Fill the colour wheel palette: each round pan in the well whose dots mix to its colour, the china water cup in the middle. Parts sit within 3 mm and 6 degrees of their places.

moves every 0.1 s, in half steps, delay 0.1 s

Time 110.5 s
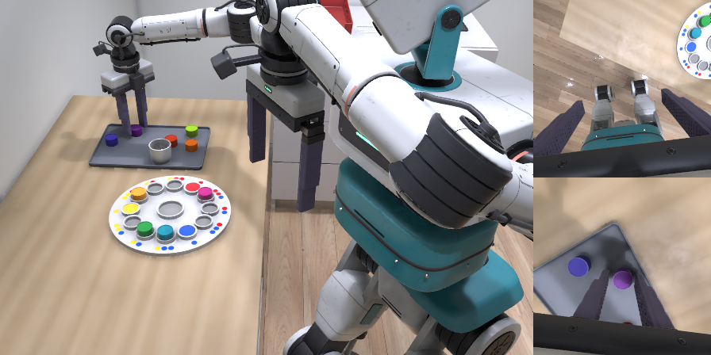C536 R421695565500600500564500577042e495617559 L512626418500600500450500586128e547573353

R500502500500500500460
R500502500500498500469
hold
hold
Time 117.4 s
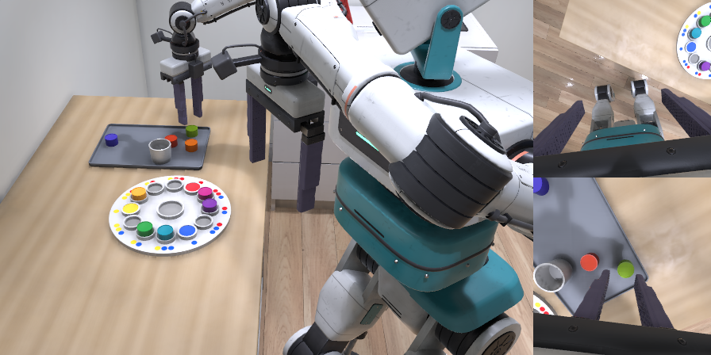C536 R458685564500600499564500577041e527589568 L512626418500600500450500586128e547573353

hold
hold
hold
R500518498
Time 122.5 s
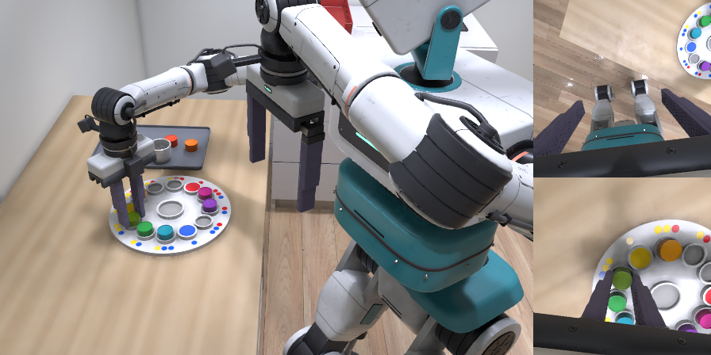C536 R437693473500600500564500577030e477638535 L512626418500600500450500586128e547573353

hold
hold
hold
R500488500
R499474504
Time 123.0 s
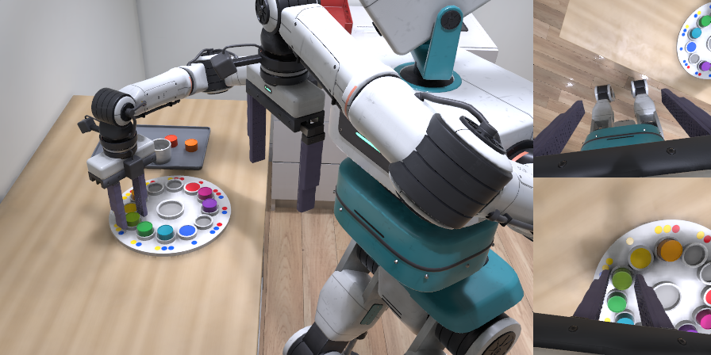C536 R437693473500600500564500577042e477638535 L512626418500600500450500586128e547573353

R493462520500502500500
R485460541500504500500
R475468566500504500500
R467480584500504500500
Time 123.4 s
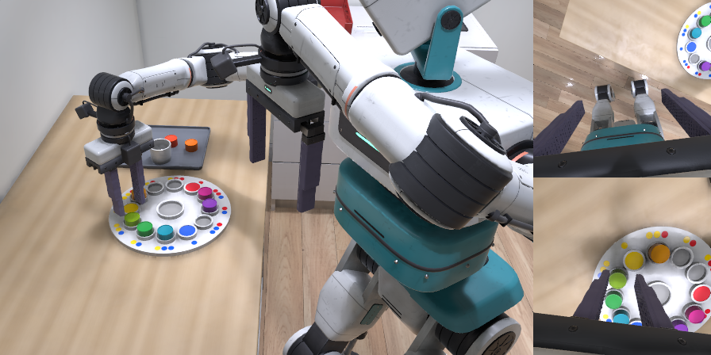C536 R436686477500600500565500576042e478634538 L512626418500600500450500586128e547573353

R463490593500506500500
R463494595500506500500
R463498595502506500500
R461500596502506500500
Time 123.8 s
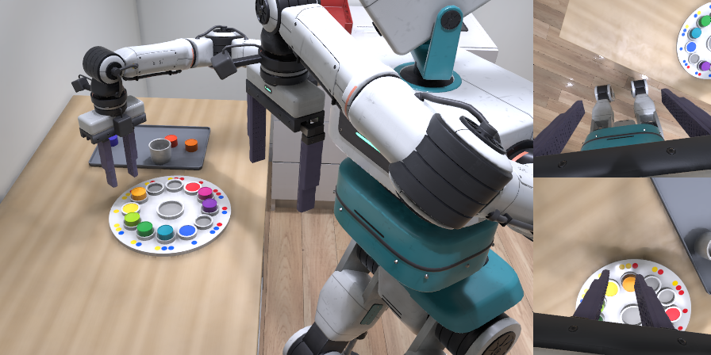C536 R428683497500600499568501574042e483628547 L512626418500600500450500586128e547573353

R461500596500506500500
R463500595500506500500
R463500595500506502500
R461500596502506501500
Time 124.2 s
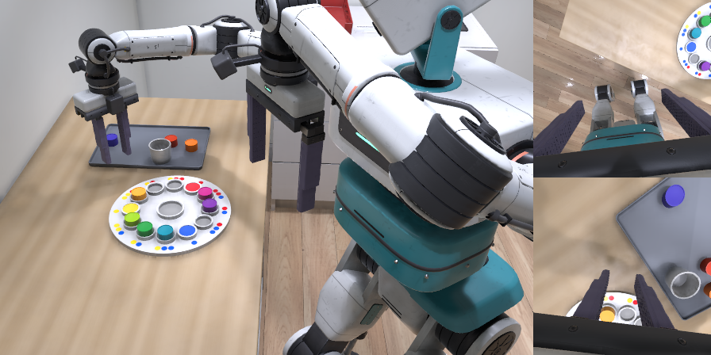C536 R420683518501600499571500570042e487625551 L512626418500600500450500586128e547573353

R461502596502506501500
R463504593502506501500
R465506587502506501500
R469508577
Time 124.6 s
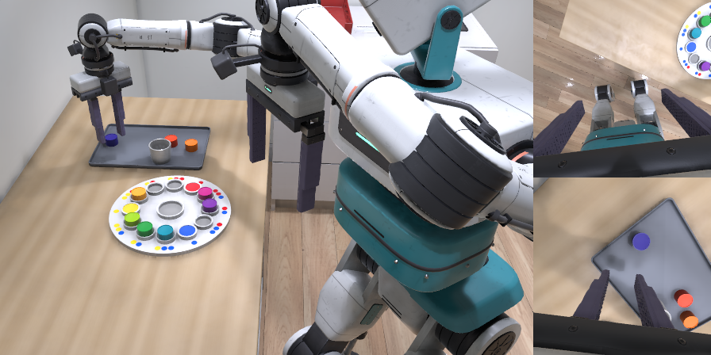C536 R413683537500600499574500567042e486624550 L512626418500600500450500586128e547573353

R476510553502504501500
R485510530
R493508512
hold
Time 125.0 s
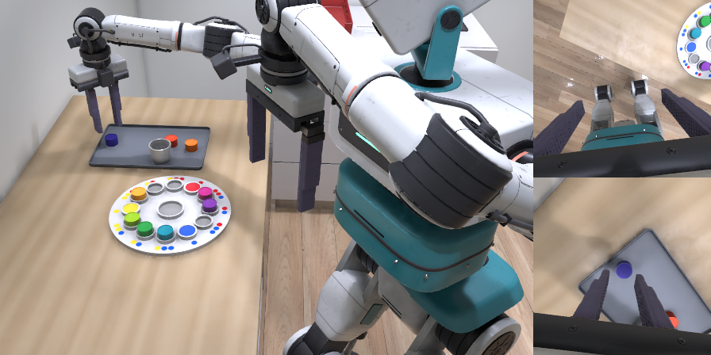C536 R407686552500600499576500565042e482625546 L512626418500600500450500586128e547573353

R500500500500500500500
hold
hold
R500520498
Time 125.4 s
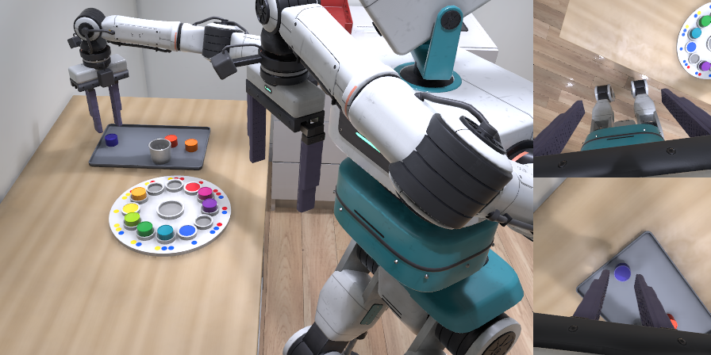C536 R407686553500600500576500565042e482625546 L512626418500600500450500586128e547573353

R502538500
R502540500
R500532500
R500520500
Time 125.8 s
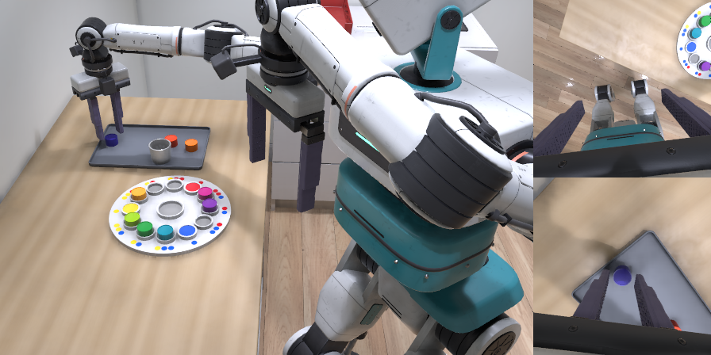C536 R407692553500600500576500565042e482627546 L512626418500600500450500586128e547573353

R498508500500500500460
R500502500500500500460
R500502500500500500460
hold
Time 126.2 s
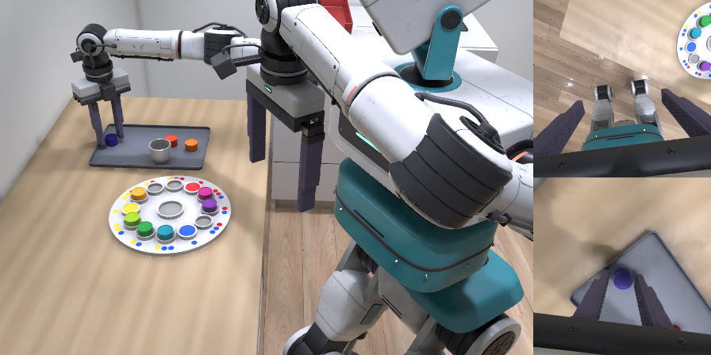C536 R407695553500600500576500565042e482628546 L512626418500600500450500586128e547573353

R500500500500500500468
hold
hold
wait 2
R500486500
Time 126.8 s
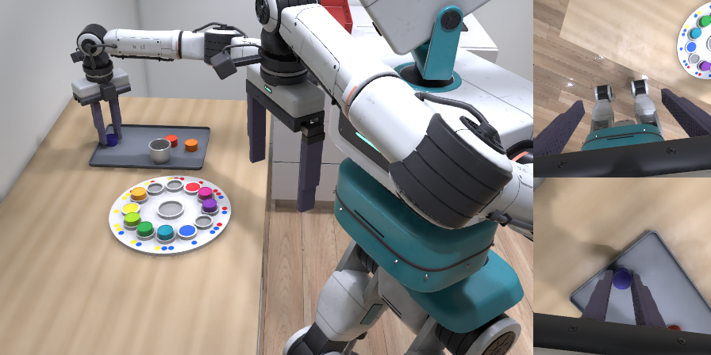C536 R407695553500600500576500565030e482628546 L512626418500600500450500586128e547573353

R503470497
R515452484500504500500
R529442466500506500500
R547452446500506500500
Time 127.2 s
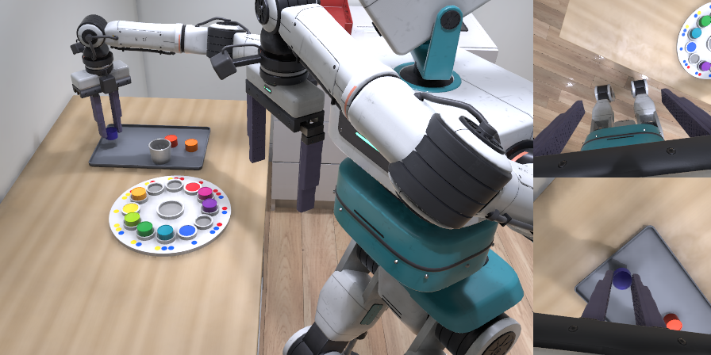C536 R409687550500600500577500563030e484626548 L512626418500600500450500586128e547573353

R563468427498506499500
R573484419498506499500
R576494416498508499500
R576498414497508497500
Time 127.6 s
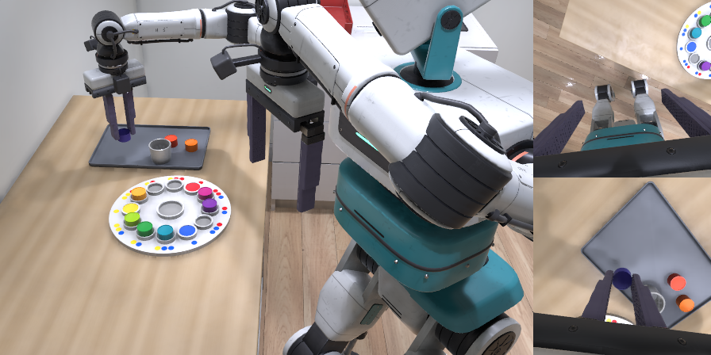C536 R421681537499600501580500560030e493618558 L512626418500600500450500586128e547573353

R574500414497508497500
R574502414498508499500
R574502414498508499500
R574502414498508499500
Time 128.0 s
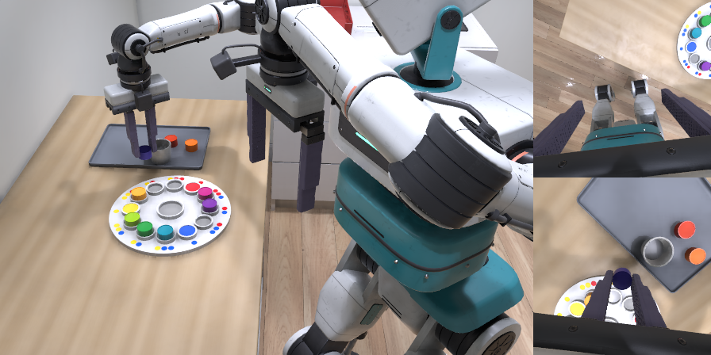C536 R439681516499600501584500555030e499612561 L512626418500600500450500586128e547573353

R574500414498508499500
R574500414498508499500
R572502415498506499500
R572504415500506498500
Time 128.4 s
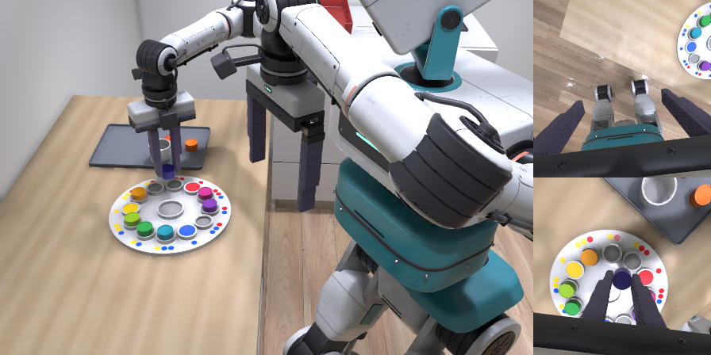C536 R455681497499600500587501549030e497614560 L512626418500600500450500586128e547573353

R571506417500508498500
R568512422500508498500e459552458
R560520432500508498500e463548457
R540524453
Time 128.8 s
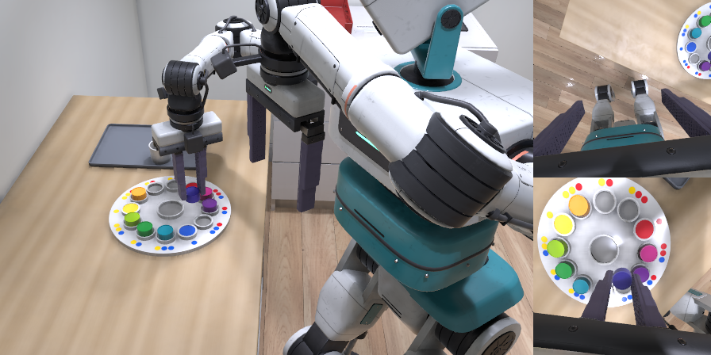C536 R470683479500600500590500545030e488625553 L512626418500600500450500586128e547573353

R521524474498504499500
R508514490
hold
R500500500
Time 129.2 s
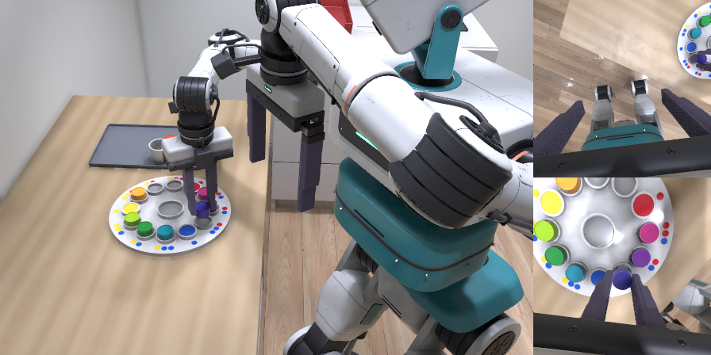C536 R474687474500600500591500542030e485631548 L512626418500600500450500586128e547573353

hold
R500502500
R500512500
R502524500
R502526500
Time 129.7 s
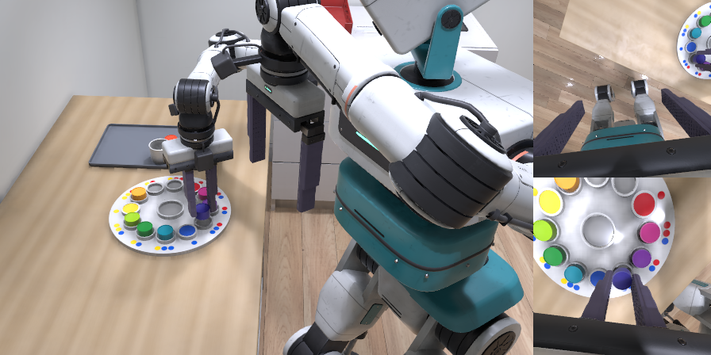C536 R474689474500600500591500542030e485631548 L512626418500600500450500586128e547573353

R500524500
R500516500
R500510500500500500512
hold
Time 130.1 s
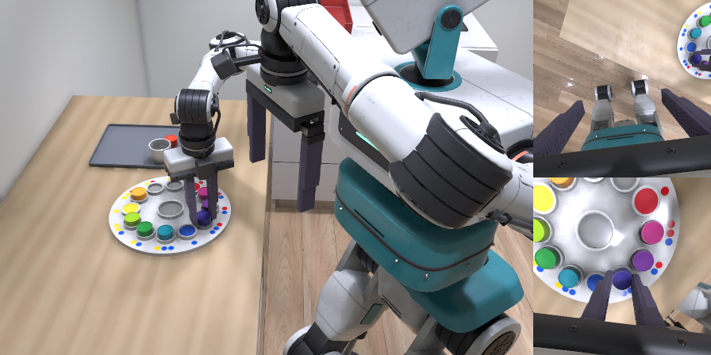C536 R474693474500600500591500542030e486632548 L512626418500600500450500586128e547573353

R500502500
hold
hold
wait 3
R500486500
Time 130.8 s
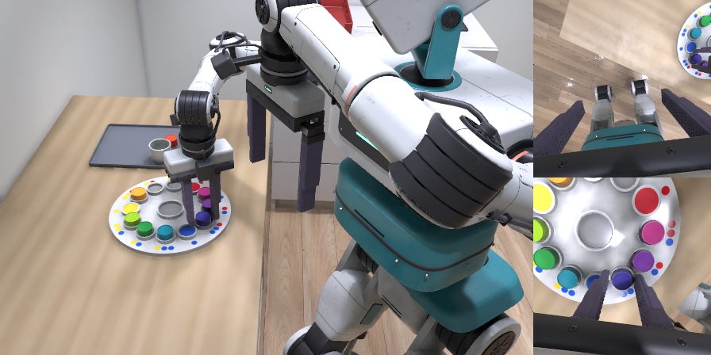C536 R474694474500600500591500542042e486632548 L512626418500600500450500586128e547573353

R500472502
R497458511500498502500
R490450525500496500500
R480458552500496500500
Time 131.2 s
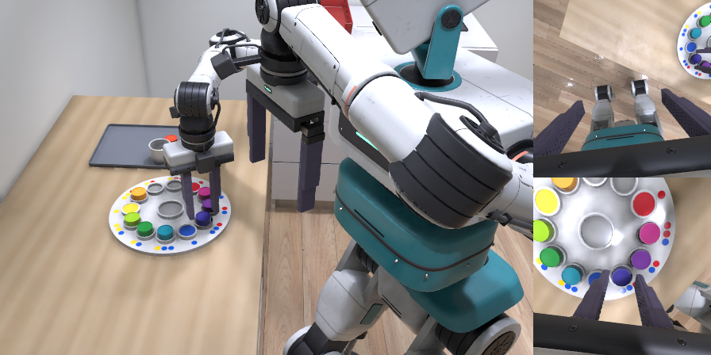C536 R474688475500600500590500543042e486630549 L512626418500600500450500586128e547573353

R470470579500494500500
R465482593500494500500
R464492597500494500500
R464498597502494500500
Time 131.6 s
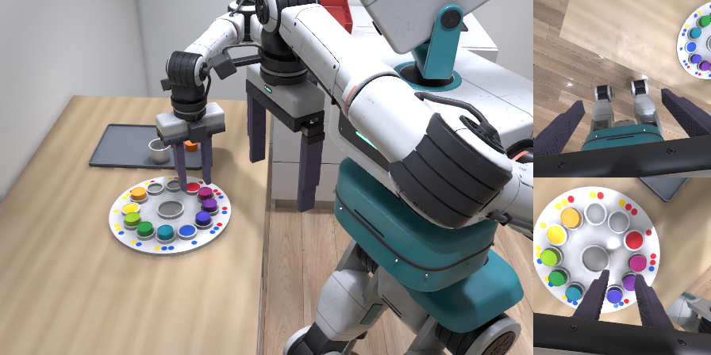C536 R468681491500600499589500546042e497614560 L512626418500600500450500586128e547573353

R462498598502496500500e561434524
R462500598500496500500e553450516
R462500600500494500500
R464500599500494500500
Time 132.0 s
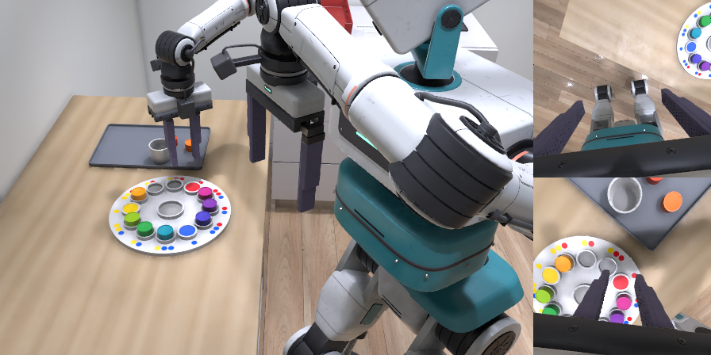C536 R460681512500600500587500550042e511598566 L512626418500600500450500586128e547573353

R464500597500494502500
R462502598502494501500
R462506598502494500500
R466512590502494500500
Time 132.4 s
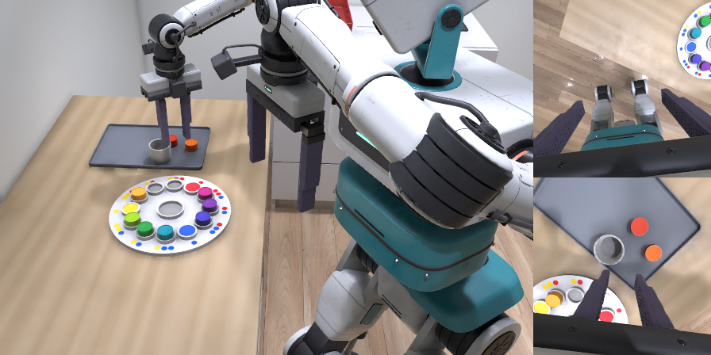C536 R453681532500600499585501553042e517593567 L512626418500600500450500586128e547573353

R471518577502494501500
R480520552
R490520527500496500500
R496512509
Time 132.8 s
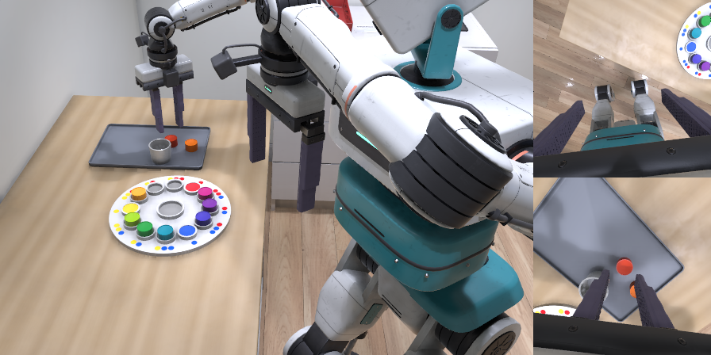C536 R446684551500600499582500557042e516594567 L512626418500600500450500586128e547573353

R499504502
R500500500502500501500
hold
hold
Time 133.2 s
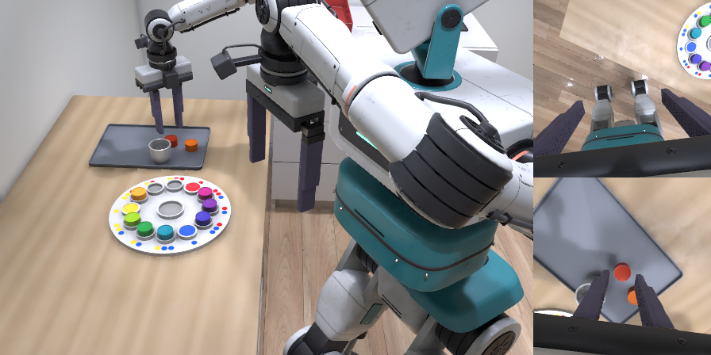C536 R446686552500600500582500558042e516595567 L512626418500600500450500586128e547573353

R500520500
R500538500
R500540500
R500532502
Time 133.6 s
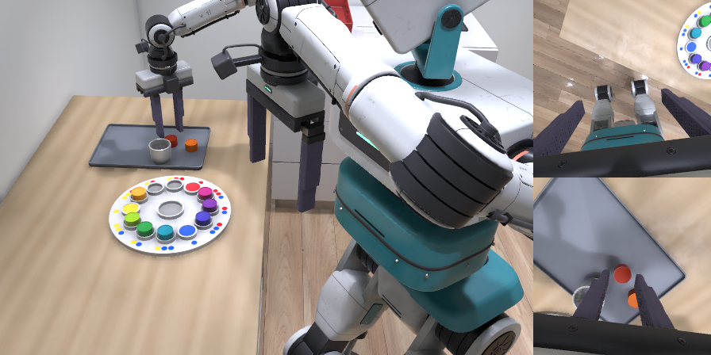C536 R446690552500600500581500558042e515596567 L512626418500600500450500586128e547573353

R500520500
R500508500500500500460
R500502500500500500460
R500502500500500500460
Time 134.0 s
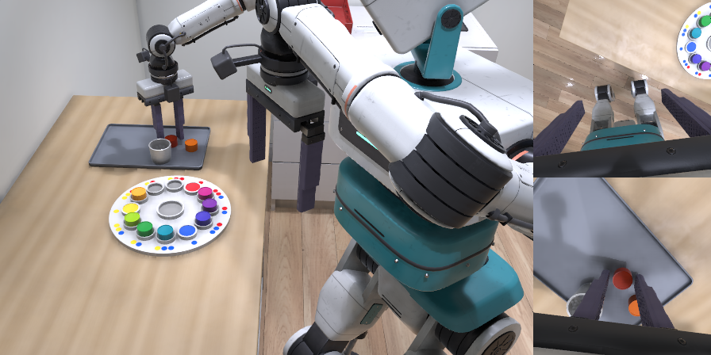C536 R446695552500600500582500558042e513597567 L512626418500600500450500586128e547573353

R500502500500500500468
hold
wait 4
R500490500
R500474500
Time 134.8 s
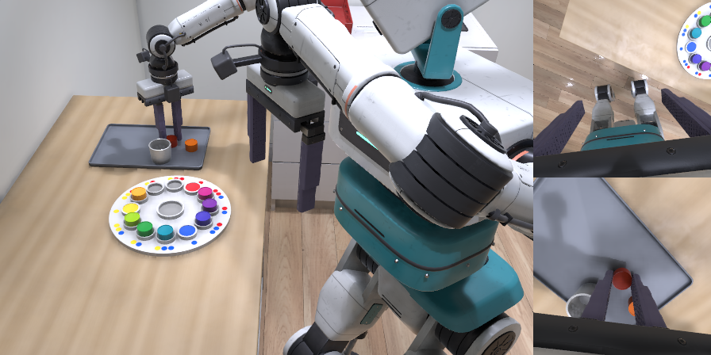C536 R446695552500600500582500558030e513597566 L512626418500600500450500586128e547573353

R500450500500496500500e520494506
R501434496500490500500e517492504
R504442483500484500500
R507460461500482500500
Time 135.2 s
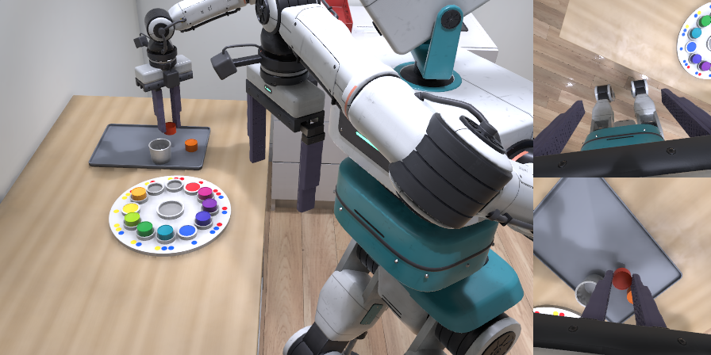C536 R446683552500600500578500562030e516595567 L512626418500600500450500586128e547573353

R511476434500482500500
R516486412500482498500
R520494403500482498500
R519500399498482499500
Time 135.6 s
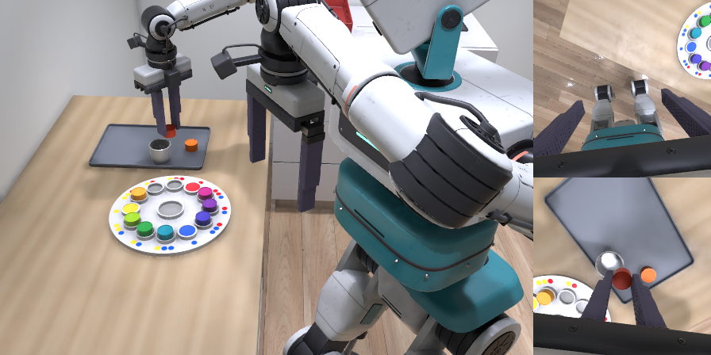C536 R449678536500600501569500572030e516595567 L512626418500600500450500586128e547573353

R519506401498482500500
R520512403500482500500
R518522411500482500500
R513532427498482499500
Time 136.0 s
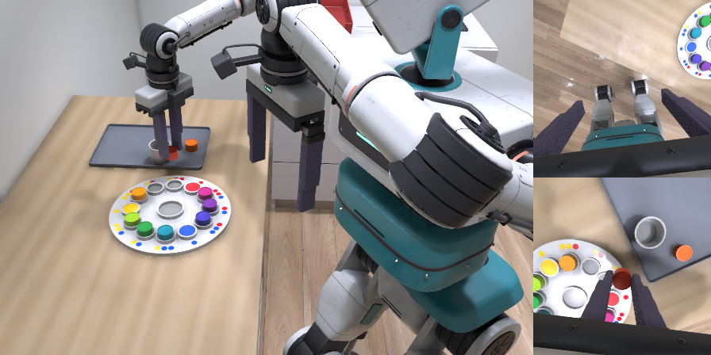C536 R453680514500600501558499581030e508601565 L512626418500600500450500586128e547573353

R508532455498486499500
R504528481500490500500
R502516493
hold
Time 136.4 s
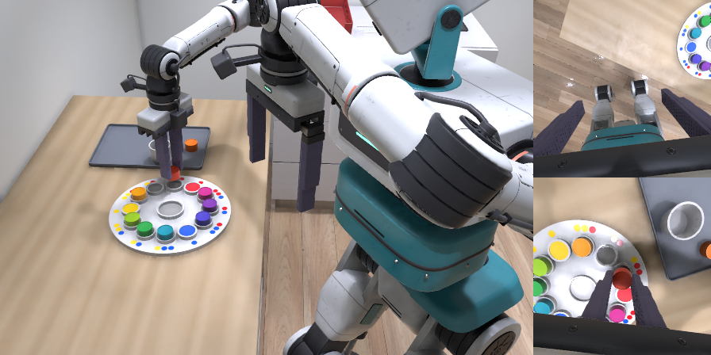C536 R454687506500600500550499587030e502608563 L512626418500600500450500586128e547573353

hold
hold
R499512502
R500524502
R502526500
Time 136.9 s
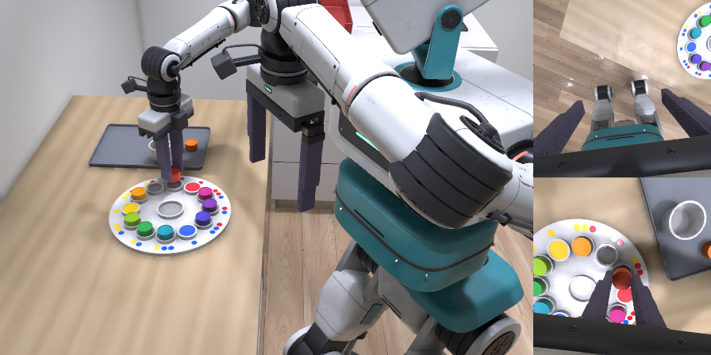C536 R454688506500600500550500586030e501609563 L512626418500600500450500586128e547573353

R502524500
R500516500
R498510500498500500511
hold
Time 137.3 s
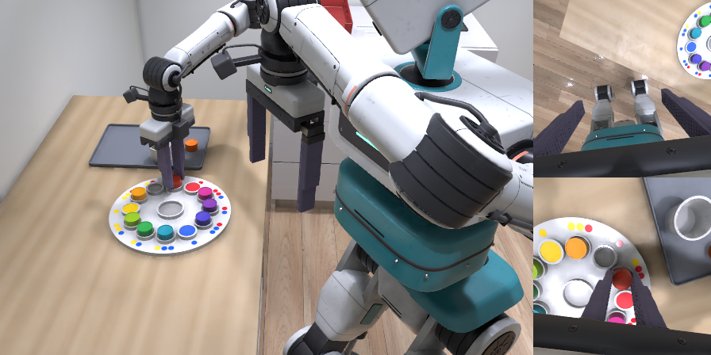C536 R455693506500600500550500586030e501609563 L512626418500600500450500586128e547573353

hold
hold
hold
hold
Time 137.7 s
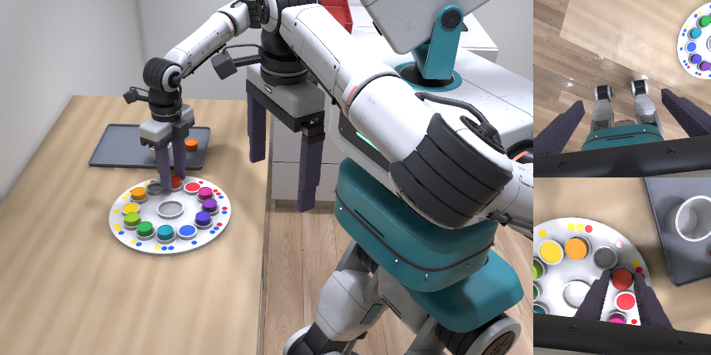C536 R454693506500600499550500586041e501609563 L512626418500600500450500586128e547573353

R502500500
hold
hold
hold
R500486500
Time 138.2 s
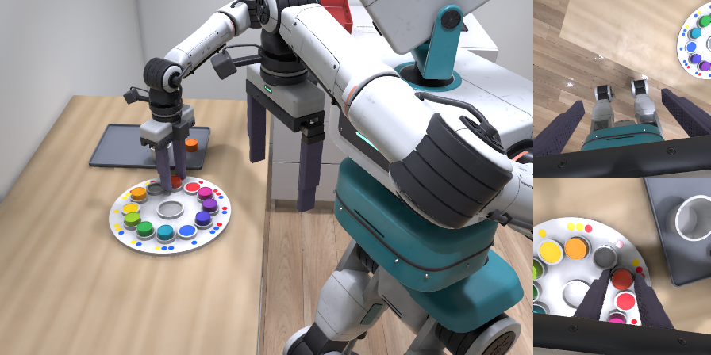C536 R454694506500600500550500586041e501609563 L512626418500600500450500586128e547573353

R501472504
R501460522500496500500
R503458547500492500500
R508468574500490500500e556444517
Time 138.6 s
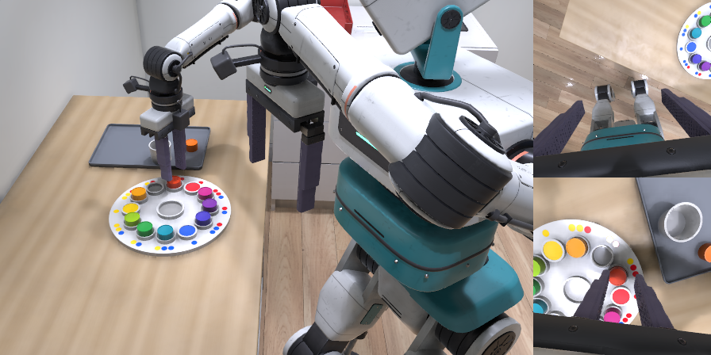C536 R455687509500600500548500588041e503606564 L512626418500600500450500586128e547573353

R510482594500490500500e566442517
R511492604500490500500
R511498606502490500500
R510504601502488500500
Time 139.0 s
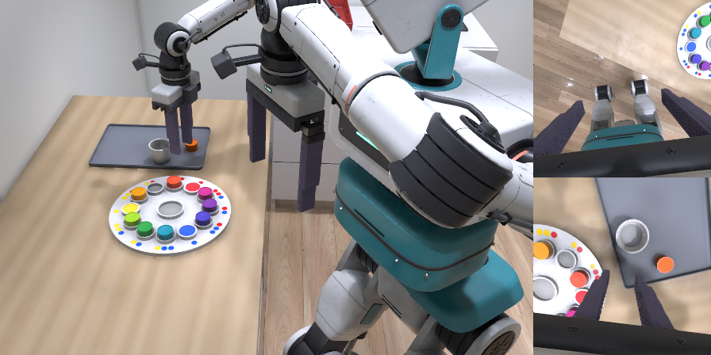C536 R457683530500600500541500591041e517593567 L512626418500600500450500586128e547573353

R509508588500488500500
R507512562500492500500
R505512536502494500500
R502508516
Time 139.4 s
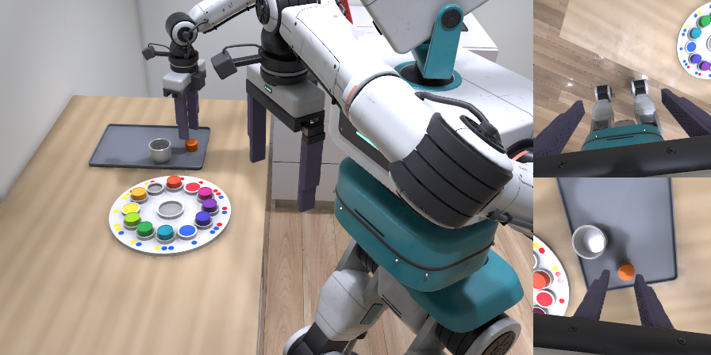C536 R459685547500600499535501594041e525588567 L512626418500600500450500586128e547573353

hold
hold
hold
R500518500
R502538500
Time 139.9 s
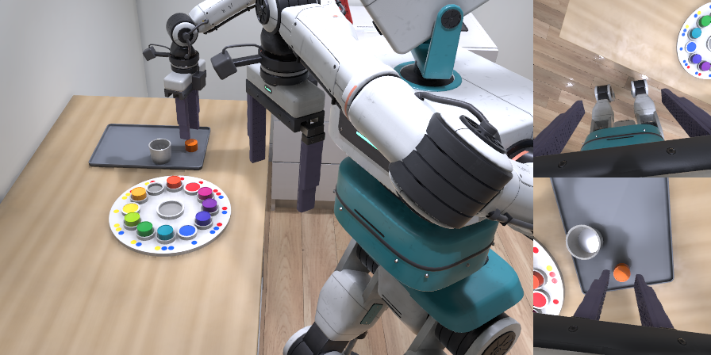C536 R459686548500600500534500594041e525588567 L512626418500600500450500586128e547573353

R502540500
R500532500
R500520498
R500508500500500500460
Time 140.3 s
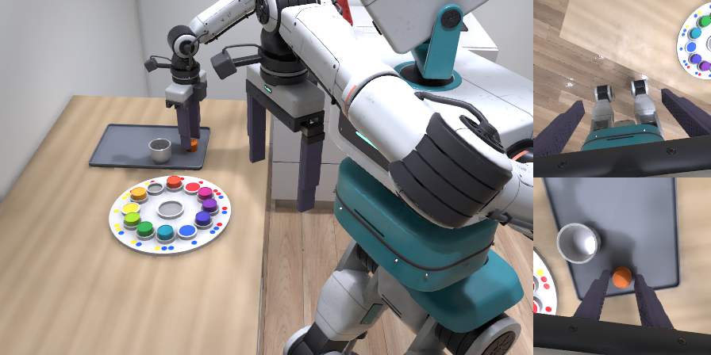C536 R459694548500600500534500594041e522590567 L512626418500600500450500586128e547573353

R500502500500500500460
R500502500500500500460
hold
hold
